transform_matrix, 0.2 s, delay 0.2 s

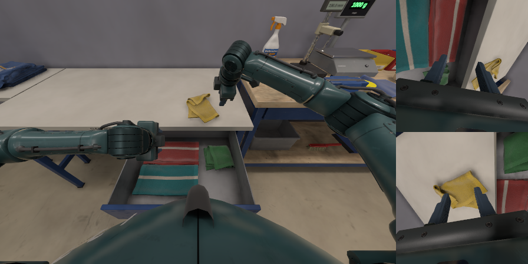R 600 -99 961, 49 2 -87, -87 0 -49, 47. L 423 144 890, 65 -2 -76, 76 -1 65, 57. Base. Head 0 46. Camera 110 0 1257, 70 0 -72, 0 -100 0
right matrix: 0.006 -0.872 0.489 0.600 -1.000 0.004 0.019 -0.099 -0.019 -0.489 -0.872 0.961; gripper: 0.047
left matrix: 0.021 0.756 0.654 0.423 1.000 -0.011 -0.019 0.144 -0.007 0.654 -0.756 0.890; gripper: 0.057
base: 0.000 0.000 0.000
head: 0.001 0.798

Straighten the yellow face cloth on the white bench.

right matrix: 0.027 -0.916 0.400 0.602 -0.996 0.008 0.085 -0.087 -0.081 -0.401 -0.912 0.943
left matrix: 0.066 0.821 0.567 0.463 0.995 -0.009 -0.102 0.124 -0.079 0.571 -0.817 0.906; gripper: 0.053
head: -0.001 0.798
